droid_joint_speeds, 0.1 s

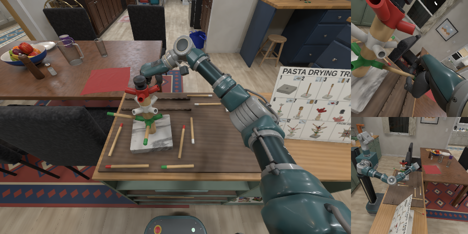R joints 73 13 -56 65 107 -76 -59, 589 120 168, -2 32 -95, -19 93 32, 1, tips 18 34 106, 19 56 108, 7 45 65, -10 43 57, -22 41 52. Torso joints 618. Base. Head 0 50. Camera 132 -2 534, 64 0 -77, 0 -100 0

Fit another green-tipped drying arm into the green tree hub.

[0.00, 0.00, 0.00, 0.00, 0.00, 0.00, 0.00, 1.00, 0.000, 0.000, 0.000, 0.000, 0.000, 0.000, 0.000, 0.000, 0.000, 0.000, 0.000, 0.000, 0.000, 0.000, 0.000, 0.000, 0.000, 0.000, 0.00, 0.00, 0.00]
